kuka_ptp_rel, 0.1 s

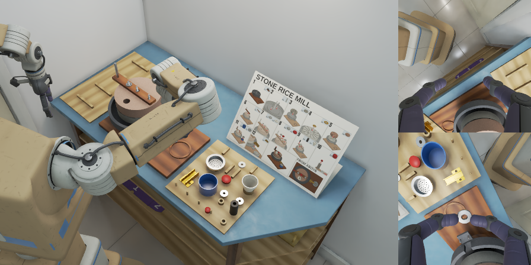R joints 101 45 -115 96 -72 6 24, 401 -350 189, 0 0 -100, -45 89 0, 16, tips 0 -17 130, 0 16 130. L joints 117 -1 -126 87 -55 28 24, 411 92 255, 0 1 -100, 90 43 0, 61, tips 0 39 146, 0 -39 146. Torso joints 592. Base. Camera -407 -600 1229, 63 13 -77, 20 -98 0

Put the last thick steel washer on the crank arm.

R: PTP_REL {A1 2.15, A2 -3.35, A3 -1.62, A4 -3.48, A5 0.17, A6 3.44, A7 -1.24}
R: GRIP(1.7)
L: PTP_REL {A1 -0.08, A2 -0.04, A3 -0.02, A4 0.00, A5 0.03, A6 -0.08, A7 0.04}
L: GRIP(61.7)
